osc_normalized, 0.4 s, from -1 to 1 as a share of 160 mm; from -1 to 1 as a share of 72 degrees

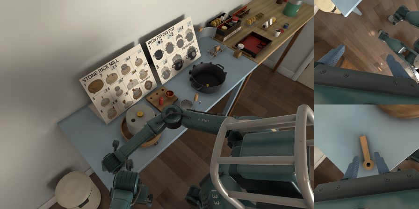R 544 7 45, 21 -27 -94, -78 -62 1, 41. L 360 147 233, 0 1 -100, -95 -30 0, 110. Base. Camera 214 267 1032, 25 -55 -80, -90 -44 1

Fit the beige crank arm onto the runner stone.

[0.016, -0.007, -0.160, 0.000, 0.000, 0.000, 0.28, 0.000, 0.000, 0.000, 0.000, 0.000, 0.000, -1.00, 0.000, 0.000, 0.000]
